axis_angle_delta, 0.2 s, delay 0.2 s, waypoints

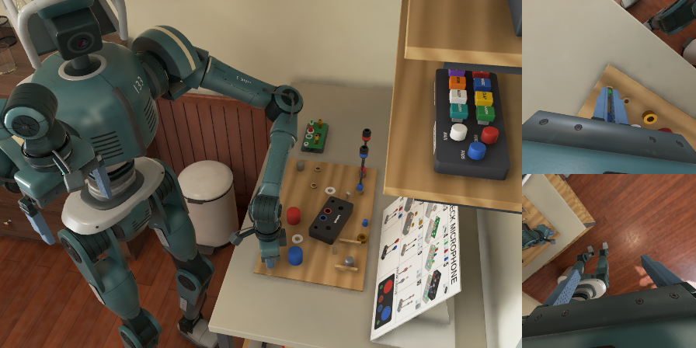R 321 -265 534, 0 0 -100, 0 -100 0, 110. L 407 120 31, 0 0 -100, -66 75 0, 6. Base. Camera 931 -518 1152, -46 55 -69, 80 59 -6

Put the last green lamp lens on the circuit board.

right position: 0.0 0.0 0.1
left position: -0.3 0.4 1.5; rotation: -0.16 -0.01 0.99 1.0; gripper: 0.0
base: 0.0 0.0 0.0
